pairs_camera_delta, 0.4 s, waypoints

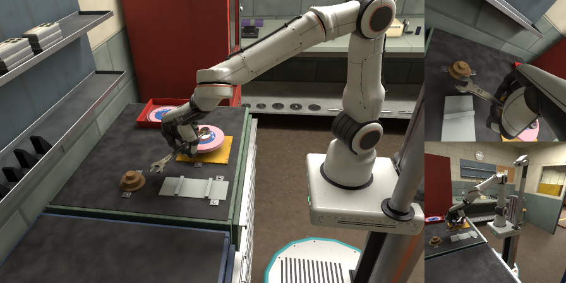R -91 36 979, 5 82 57, -72 -36 59, 2, tips 25 52 153, 25 89 156, 9 61 103, -14 57 91, -30 54 77. Base. Camera 667, -5 -82 -57

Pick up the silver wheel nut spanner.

position x=-20 y=-23 z=+34 rotation rx=-1.4 ry=-23.6 rz=-15.8 grip=-2 thumb thumb_x=+0 thumb_y=+3 thumb_z=-1 index index_x=+1 index_y=-3 index_z=-2 middle middle_x=+0 middle_y=+0 middle_z=+0 ring ring_x=+0 ring_y=+0 ring_z=+1 little little_x=+1 little_y=+0 little_z=+0 | base forward=+0 left=+0 turn_left=+0.0
